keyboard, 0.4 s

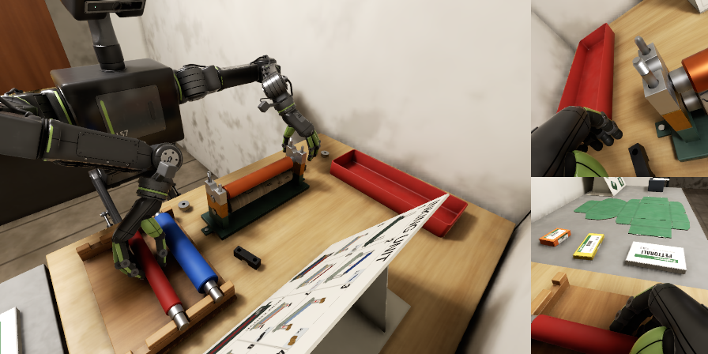R -218 459 307, 36 82 -45, -80 1 -60, 25, tips 15 25 124, 22 65 125, 5 66 126, -13 63 122, -27 65 110. L 120 444 734, 0 100 0, -87 0 49, 74, tips 15 -2 125, 21 -92 125, 4 -91 125, -12 -92 121, -28 -93 108. Base. Camera 1321, 2 60 80, 100 -3 0

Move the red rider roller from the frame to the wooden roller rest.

R> d1 r7 s1 q1 z9 thumb -1 -9 1 index 0 7 0 middle 0 7 0 ring 0 8 0 little 0 8 0 L> r22 s4
